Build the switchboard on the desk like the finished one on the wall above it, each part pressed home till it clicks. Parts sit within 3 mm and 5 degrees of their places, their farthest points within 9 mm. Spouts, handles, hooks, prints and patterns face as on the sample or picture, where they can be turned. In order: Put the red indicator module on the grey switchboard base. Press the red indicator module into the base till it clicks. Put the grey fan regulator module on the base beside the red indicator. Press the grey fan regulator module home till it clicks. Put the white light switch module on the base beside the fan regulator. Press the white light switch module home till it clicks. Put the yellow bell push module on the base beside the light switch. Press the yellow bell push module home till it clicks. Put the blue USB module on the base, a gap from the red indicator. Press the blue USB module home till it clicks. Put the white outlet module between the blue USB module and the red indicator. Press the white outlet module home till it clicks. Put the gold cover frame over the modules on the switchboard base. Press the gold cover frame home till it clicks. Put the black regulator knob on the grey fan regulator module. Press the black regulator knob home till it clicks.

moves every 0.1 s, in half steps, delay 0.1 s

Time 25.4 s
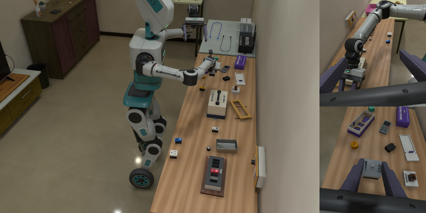C536 R593787757524567571595499469042e541733644 L558721746503551414400494493128e547748846

R493488410500538503500
R493488410498538501500
R494488409498538501500
R494488409500540500500
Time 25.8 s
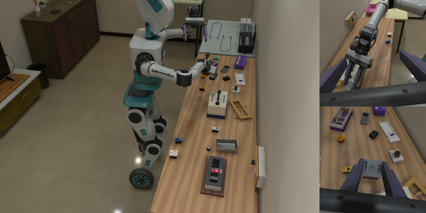C536 R591784737542567561582499443042e531726629 L558721746503551414400494493128e547748846

R494488409500540500500e450504450
R494490409501538502500e450502457
R494488409501538502500e451500462
R494488409498538501500e454498469
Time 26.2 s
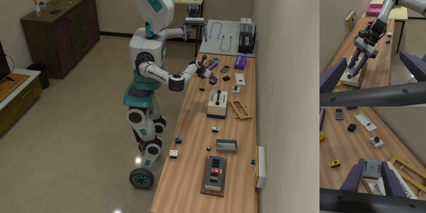C536 R590781715560567544559500420042e517727616 L558721746503551414400494493128e547748847

R494488409498538501500e456498471
R494490409500538500500e455500474
R491488409500540500500
R491492409498540501500
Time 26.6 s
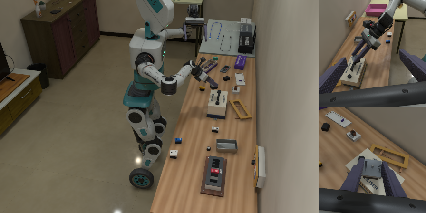C536 R589778697569566528537500407042e509727611 L558721746503551414400494493128e547748846

R494490409498538501500
R493492408500538500500
R491494409500538500500e468500487
R491500409500538500500e469496488
